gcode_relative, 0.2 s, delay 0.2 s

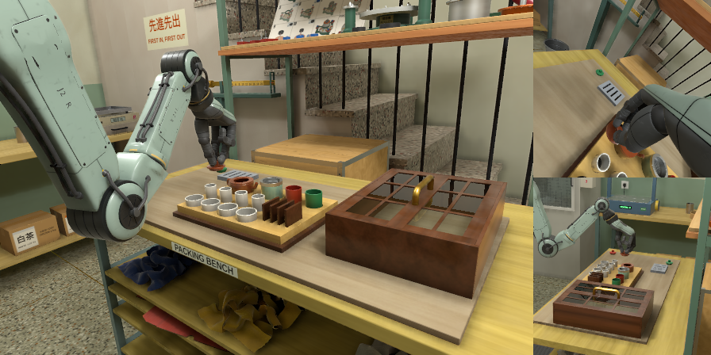R 579 88 130, -1 1 -100, 100 7 0, 4, tips 19 43 148, 31 66 150, 8 65 149, -14 51 68. Base. Camera -151 -499 351, 82 49 -29, 50 -87 -5

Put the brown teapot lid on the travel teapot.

G91 G1 X5.3 Y-15.1 Z-10.8 A0.0 B0.2 C-2.4 S0.0
